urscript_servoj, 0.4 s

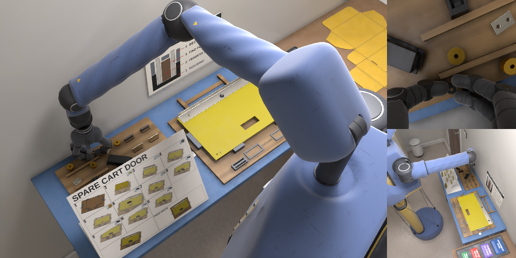R joints 86 13 -123 73 -57 4 102, 857 -59 -2, 2 -2 -100, 64 77 0, 6, tips 0 -16 158, 15 9 159, -15 16 160. Torso joints 911. Base. Camera 17 407 1402, 36 -46 -81, -79 -62 1
servoj([1.4936, 0.2300, -2.1446, 1.2661, -0.9901, 0.0625, 1.7774])
rq_move(245)
set_thumb([0.000, -0.016, 0.158])
set_index([0.015, 0.009, 0.159])
set_middle([-0.015, 0.016, 0.160])
set_torso([0.911])
set_base([0.000, 0.000, 0.0000])

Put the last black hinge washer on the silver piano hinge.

servoj([1.5225, 0.2385, -2.1453, 1.2966, -1.0005, 0.0716, 1.7930])
rq_move(255)
set_thumb([0.000, -0.014, 0.158])
set_index([0.015, 0.009, 0.158])
set_middle([-0.015, 0.012, 0.159])
set_base([0.000, 0.000, -0.0004])
